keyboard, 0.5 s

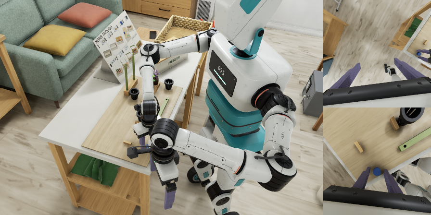R -21 1044 795, 0 100 0, 86 0 51, 52. L 28 786 444, 0 100 0, -32 0 95, 128. Base. Camera 1874, 3 70 71, 100 -4 0

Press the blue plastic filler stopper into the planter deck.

R> x52
